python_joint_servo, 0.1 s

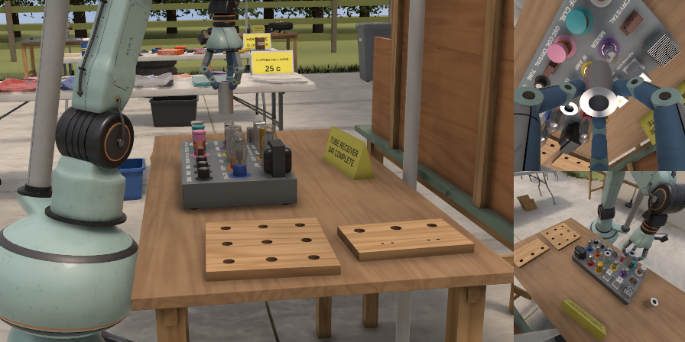R joints -31 5 90 -6 76 47, 387 215 246, 0 0 -100, 96 -26 0, 34, tips 0 -26 145, 22 12 145, -21 12 145. Torso joints 148. Base. Camera -421 -1279 459, 50 83 -26, 85 -52 -2
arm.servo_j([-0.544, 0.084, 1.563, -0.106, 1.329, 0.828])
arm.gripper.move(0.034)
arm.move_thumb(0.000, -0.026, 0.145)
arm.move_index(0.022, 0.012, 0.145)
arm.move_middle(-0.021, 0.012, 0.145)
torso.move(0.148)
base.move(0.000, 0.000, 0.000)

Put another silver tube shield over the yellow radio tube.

arm.servo_j([-0.476, 0.026, 1.643, -0.100, 1.306, 0.763])
arm.gripper.move(0.019)
arm.move_thumb(0.000, -0.015, 0.141)
arm.move_index(0.008, 0.004, 0.139)
arm.move_middle(-0.007, 0.004, 0.139)
